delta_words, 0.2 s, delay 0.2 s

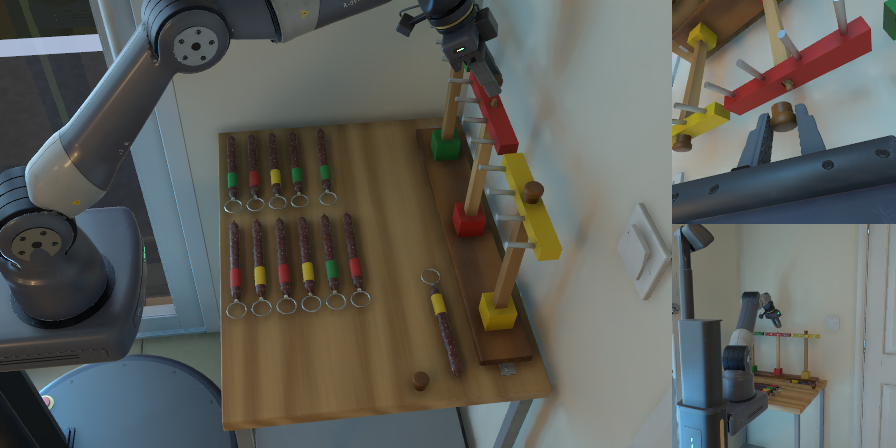R 247 704 912, 56 83 -10, 17 1 99, 27. Base. Camera 1078, 1 75 66, 100 -1 0

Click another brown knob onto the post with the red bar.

R right 11 down 17 away 10 ccw 1 close 2
